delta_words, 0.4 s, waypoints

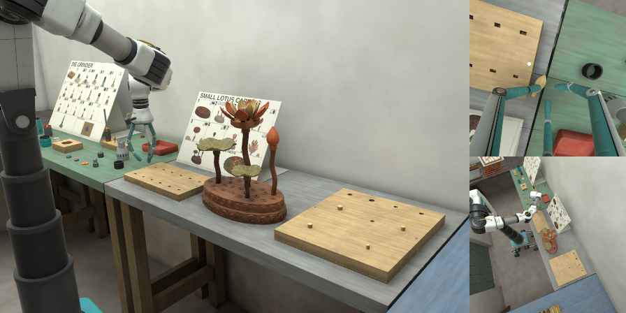R -364 503 1573, -1 100 3, -53 -3 85, 34, tips 0 -23 199, 21 12 199, -20 12 199. Base. Camera 543, -1 31 95, 100 4 0

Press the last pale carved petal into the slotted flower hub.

R down 15 away 2 tipaway 0 close 1i499500500m500500500 B500500500
